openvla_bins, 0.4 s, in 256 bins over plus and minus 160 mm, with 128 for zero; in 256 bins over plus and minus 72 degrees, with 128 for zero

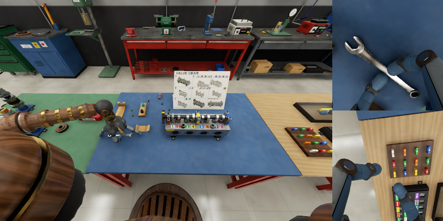R 864 107 483, 0 67 75, 79 -46 41, 39, tips 0 -29 179, 145 0 158, 0 29 178, -140 0 163. L -311 173 769, 0 67 75, 3 75 -67, 7, tips 0 13 162, 138 0 165, 0 -14 162, -138 0 164. Base. Head 10 48. Camera 690, 0 -67 -75

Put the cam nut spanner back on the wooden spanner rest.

128 128 128 128 128 128 51 128 128 128 128 128 128 128 128 128 128 128 128 128 126 126 128 128 128 0 128 128 128 126 128 129 128 128 128 134 128 132 128 128 128 128 128
